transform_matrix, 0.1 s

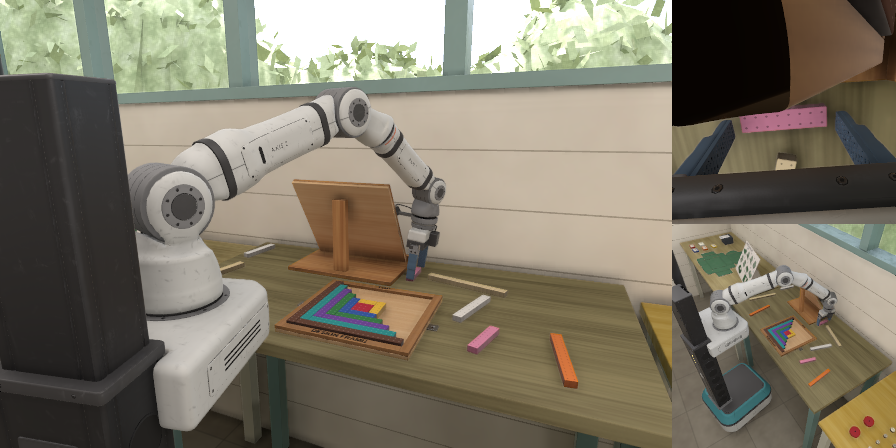R 648 -352 24, 2 13 -99, 98 -22 0, 98. Base. Camera -539 -412 440, 94 23 -24, 23 -97 -2
matrix: 0.215 0.976 0.025 0.648 0.968 -0.216 0.126 -0.352 0.128 -0.003 -0.992 0.024; gripper: 0.098
base: 0.000 0.000 0.000

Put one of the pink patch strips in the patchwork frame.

matrix: 0.215 0.976 0.026 0.648 0.968 -0.217 0.125 -0.352 0.128 -0.002 -0.992 0.022
